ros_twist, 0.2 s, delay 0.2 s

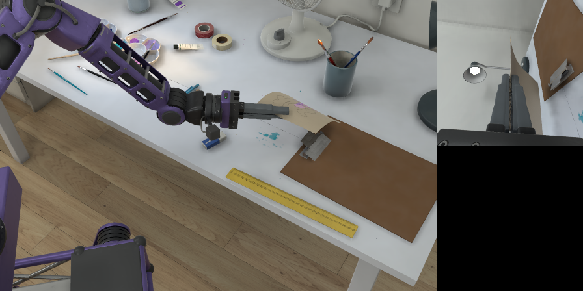R 664 222 136, 97 -23 -6, -7 0 -100, 2. Camera 412 -512 904, 9 65 -75, 98 -18 -4

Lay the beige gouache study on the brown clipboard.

twist: {linear: {x: 0.142, y: -0.186, z: -0.003}, angular: {x: 0.01, y: 0.03, z: 0.02}}
gripper: {position: 0.000}
